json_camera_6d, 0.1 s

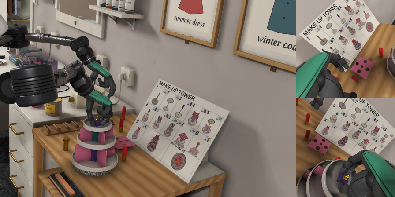R -181 82 1285, -10 94 32, 85 -9 52, 20, tips 14 30 124, 24 65 125, 7 65 125, -10 43 56, -22 42 51. L -198 -17 1482, -13 98 13, -99 -11 -13, 58, tips 15 -11 124, 24 -84 125, 6 -84 125, -10 -41 66, -22 -39 60. Base. Camera 1432, 11 -94 -32
{"right": {"position": [-0.181, 0.082, 1.285], "rotation": [-0.522, -0.324, 0.789, 0.847, -0.089, 0.524], "gripper": 0.020, "thumb": [0.014, 0.030, 0.124], "index": [0.024, 0.065, 0.125], "middle": [0.007, 0.065, 0.125], "ring": [-0.010, 0.043, 0.056], "little": [-0.022, 0.042, 0.051]}, "left": {"position": [-0.198, -0.017, 1.482], "rotation": [0.113, 0.143, -0.983, -0.985, -0.112, -0.130], "gripper": 0.058, "thumb": [0.015, -0.011, 0.124], "index": [0.024, -0.084, 0.125], "middle": [0.006, -0.084, 0.125], "ring": [-0.010, -0.041, 0.066], "little": [-0.022, -0.039, 0.060]}, "base": [0.000, 0.000, 0.000]}

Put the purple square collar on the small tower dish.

{"right": {"position": [-0.181, 0.081, 1.285], "rotation": [-0.522, -0.324, 0.789, 0.847, -0.089, 0.524], "gripper": 0.031, "thumb": [0.015, 0.022, 0.124], "index": [0.024, 0.070, 0.125], "middle": [0.007, 0.071, 0.125], "ring": [-0.010, 0.043, 0.058], "little": [-0.022, 0.041, 0.052]}, "left": {"position": [-0.172, 0.029, 1.486], "rotation": [0.260, 0.210, -0.942, -0.959, -0.056, -0.277], "gripper": 0.088, "thumb": [0.015, 0.007, 0.124], "index": [0.024, -0.100, 0.125], "middle": [0.006, -0.101, 0.125], "ring": [-0.010, -0.041, 0.065], "little": [-0.021, -0.039, 0.060]}, "base": [0.000, 0.000, 0.000]}
